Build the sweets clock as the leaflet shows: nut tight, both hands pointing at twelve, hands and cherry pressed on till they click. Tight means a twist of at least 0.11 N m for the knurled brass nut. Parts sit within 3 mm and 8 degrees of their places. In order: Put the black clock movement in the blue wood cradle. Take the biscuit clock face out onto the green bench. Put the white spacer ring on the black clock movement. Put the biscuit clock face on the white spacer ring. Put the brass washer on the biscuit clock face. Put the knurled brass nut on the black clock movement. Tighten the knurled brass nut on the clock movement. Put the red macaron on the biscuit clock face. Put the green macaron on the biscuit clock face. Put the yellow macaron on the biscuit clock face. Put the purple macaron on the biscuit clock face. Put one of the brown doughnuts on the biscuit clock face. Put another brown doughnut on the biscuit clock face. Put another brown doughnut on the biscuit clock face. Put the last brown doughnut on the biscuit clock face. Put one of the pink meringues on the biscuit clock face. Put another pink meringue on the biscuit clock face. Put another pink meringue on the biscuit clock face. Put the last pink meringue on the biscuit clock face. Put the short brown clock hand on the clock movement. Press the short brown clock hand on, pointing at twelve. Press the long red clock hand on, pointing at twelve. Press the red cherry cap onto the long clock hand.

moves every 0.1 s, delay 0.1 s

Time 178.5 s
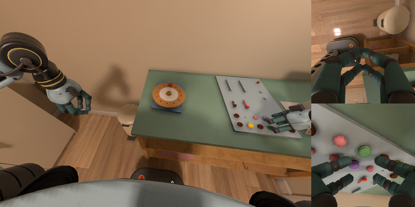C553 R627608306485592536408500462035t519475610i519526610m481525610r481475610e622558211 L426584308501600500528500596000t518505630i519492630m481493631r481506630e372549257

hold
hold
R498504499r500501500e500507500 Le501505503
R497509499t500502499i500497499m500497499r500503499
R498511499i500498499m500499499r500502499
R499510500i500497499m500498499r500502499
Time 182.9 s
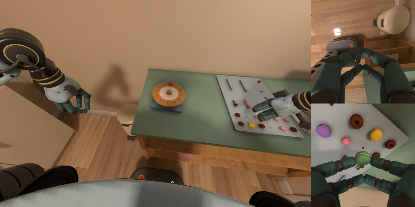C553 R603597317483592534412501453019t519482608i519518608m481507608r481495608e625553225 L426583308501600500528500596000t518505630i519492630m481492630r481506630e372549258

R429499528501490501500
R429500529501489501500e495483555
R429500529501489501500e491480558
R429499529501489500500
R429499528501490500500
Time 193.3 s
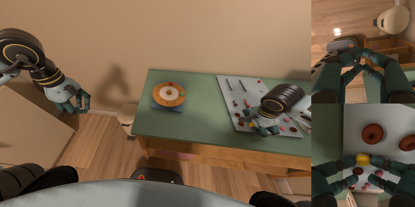C553 R612611304539592505487500599020t519482609i519518609m481515609r481485609e625552233 L426583308501600500528500596000t518505630i519492630m481493630r481506630e372549258

Rm500495500r500505500
Rm500495500r500505500
Rm500495500r500505500
Rm500495500r500505500
Ri500499500m500500499r500500499
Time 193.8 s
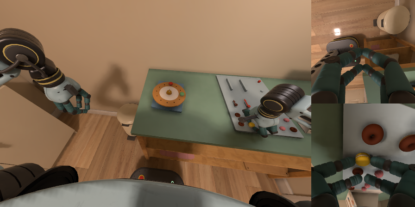C553 R612611304539592505487500599021t519481608i519519608m481508609r481492609e625552233 L426583308501600500528500596000t518505630i519492630m481493630r481506630e372549258

Rt500502500i500497499m500498498r500502498
Rt500502499i500496498m500498497r500502497
Rt500503499m500497498r500503498
hold
R500499500
R500498500
R500496500t500501500i500498500m500499500r500501500
R500491499
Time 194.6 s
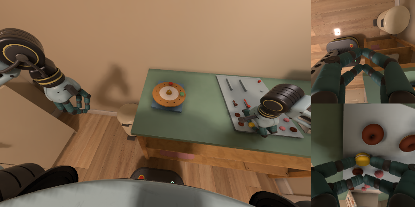C553 R612611304539592505487500599019t519482608i519517608m481506608r481494608e625551233 L426583308501600500528500596000t518505630i519492630m481493630r481506630e372549258

R499484499
R489475502500498500500
R473467507500496500500
R455467514500492500500e495480534
R439476520500488500500e491474548
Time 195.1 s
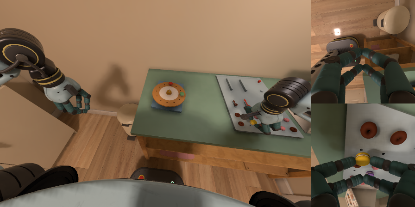C553 R607602306539592507485499599019t519482608i519518609m481507608r481493609e625549238 L426583308501600500528500596000t518505630i519492630m481493630r481506630e372549258

R429486523500484500500e485472557
R424494524500482500500t500502499i500497498m500498498r500502498e479473561
R422497524500481501500i500496498r500503498e472476563
R422499524500481501500m500497498e466479562
R421500524500481501500e461482560
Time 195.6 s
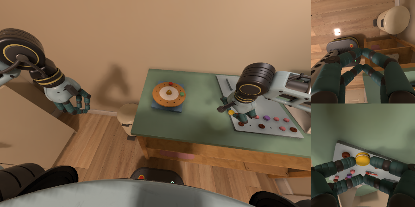C553 R579597316537592515463500593019t519482608i519517609m481506608r481494608e616538262 L426583308501600500528500596000t518505630i519492630m481493630r481506630e372549257

R421501524500481501500t500503499e455486557
R421500524500481501500e450488553
R421500524500481502500i500496498
R421500523500481502500
R421500523501481502500
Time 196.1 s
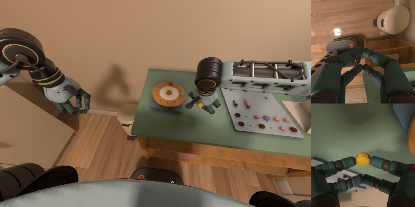C553 R547597326532592523440501580018t519482609i519517609m481506608r481494608e595533284 L426583308501600500528500596000t518505630i519492630m481493630r481506630e372549257

R426501521501484501500
R433500519501487501500e445501525
R447501515e456500517
R465503510
R481504505501498501500
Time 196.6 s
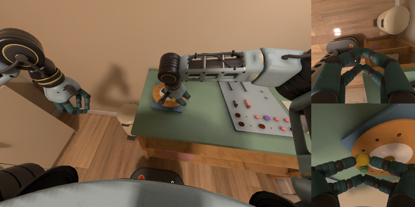C553 R519597334527592528427501568018t519482609i519517609m481506608r481494608e575533294 L426583308501600500528500596000t518505630i519492630m481493630r481506630e372549257

R492504502
R497502500t500502499i500497498m500498499
R499501499501499501500t500501500i500498499m500499500r500501500
R500500499
Rt500501499r500501499
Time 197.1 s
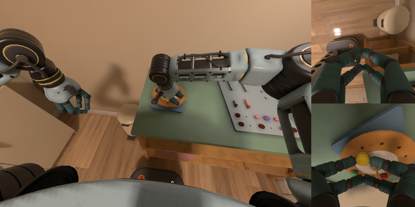C553 R516599335526592529426500567019t519482609i519517609m481507608r481493608e573534295 L426583308501600500528500596000t518505630i519492630m481493630r481506630e372549257

hold
R501503499
R502507499
R502509499
R501509499
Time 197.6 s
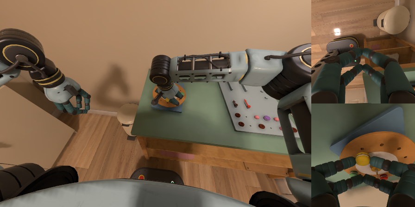C553 R516600336526592530425499567019t519482609i519517609m481507609r481493608e573535295 L426583308501600500528500596000t518505630i519492630m481493630r481506630e372549257

R501507499
R500506499
R501506499
R501505499
hold
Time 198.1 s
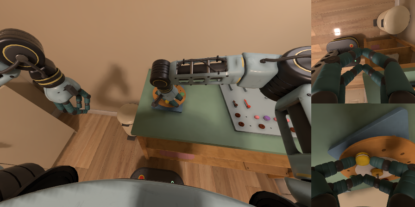C553 R516603336526592530425499567019t519482609i519517609m481507609r481493608e573536296 L426583308501600500528500596000t518505630i519492630m481493630r481506630e372549257

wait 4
R501500499
R502501499
hold
hold
hold
R501500499t500501500i500499500r500501500
Rt500500501i500500501m500499500r500499500
Rt500498500i500502500m500502500r500498500
Rt500495500i500504500m500505500r500496500
